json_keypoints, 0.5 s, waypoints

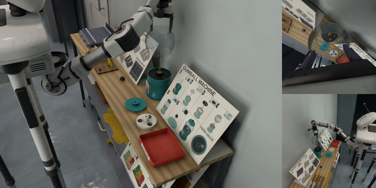R 806 97 409, 0 -1 -100, 76 -65 1, 89. Camera 197 -964 909, 34 72 -60, 91 -42 0
{"arm": {"points": [805.7, 97.6, 529.2, 764.6, 131.9, 408.8, 847.1, 61.2, 409.5]}}

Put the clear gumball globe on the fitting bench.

{"arm": {"points": [748.2, 128.3, 552.8, 707.7, 166.7, 432.5, 789.0, 87.8, 433.2]}}
